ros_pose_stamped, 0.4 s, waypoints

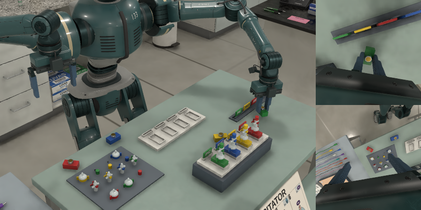R 320 -358 290, 0 0 -100, 0 100 0, 110. L 532 381 47, 0 -1 -100, 31 95 -1, 25. Base. Camera 1382 -754 946, -67 50 -55, 59 81 1
right_pose: {position: {x: 0.3204, y: -0.3578, z: 0.2895}, orientation: {x: 0.000, y: -1.000, z: 0.001, w: 0.000}}
right_gripper: {position: 0.1100}
left_pose: {position: {x: 0.5323, y: 0.3815, z: 0.0475}, orientation: {x: 0.155, y: 0.988, z: -0.004, w: 0.000}}
left_gripper: {position: 0.0248}
base: {forward: 0.0000, left: 0.0000, turn_left: 0.000}

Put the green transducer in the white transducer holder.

right_pose: {position: {x: 0.3203, y: -0.3582, z: 0.2894}, orientation: {x: 0.000, y: -1.000, z: 0.001, w: 0.000}}
left_pose: {position: {x: 0.5058, y: 0.2758, z: 0.0672}, orientation: {x: 0.091, y: 0.996, z: -0.003, w: -0.004}}
left_gripper: {position: 0.0155}
base: {forward: -0.0002, left: 0.0001, turn_left: 0.000}
